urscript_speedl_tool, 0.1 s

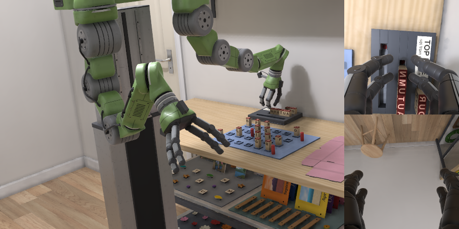R 26 435 1105, 44 71 -55, 77 0 63, 126, tips 18 -74 147, 18 74 147, -18 74 147, -18 -74 147. L 403 645 2224, -17 96 21, 71 -3 70, 29, tips 18 23 147, 18 -22 147, -18 -21 147, -18 21 147. Base. Camera 1518, -3 28 96, 99 10 0

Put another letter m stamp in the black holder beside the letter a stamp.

speedl(in_tool([0.000, 0.000, 0.000, 0.00, 0.00, 0.00]), a=5) # right
rq_move(0) # right
set_thumb([0.000, 0.000, 0.000]) # right
set_index([0.000, 0.000, 0.000]) # right
set_middle([0.000, 0.000, 0.000]) # right
set_ring([0.000, 0.000, 0.000]) # right
speedl(in_tool([-0.029, -0.124, -0.068, 0.30, 0.09, -0.85]), a=5) # left
rq_move(193) # left
set_thumb([0.000, 0.000, 0.000]) # left
set_index([0.000, 0.000, 0.000]) # left
set_middle([0.000, 0.000, 0.000]) # left
set_ring([0.000, 0.000, 0.000]) # left
set_base([0.000, 0.000, 0.00])
